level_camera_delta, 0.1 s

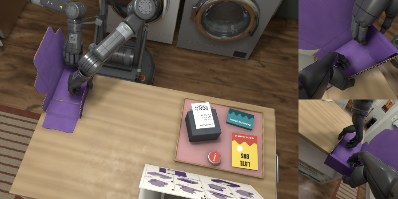R -268 1131 827, 0 100 -4, -18 -4 -98, 43, tips 16 27 124, 21 85 126, 4 84 125, -12 85 121, -27 85 109. L -231 1145 686, 23 97 0, 97 -23 -8, 42, tips 15 -18 124, 21 -75 125, 4 -76 125, -12 -75 122, -28 -77 109. Base. Camera 1988, 4 87 48, 100 -5 0

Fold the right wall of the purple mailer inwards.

R500501500500500500495t500501500i500497500m500495500r500500500l499500500 L502509501500500498508t501500500i500485500m500500500r500500500l500500500 B500500500
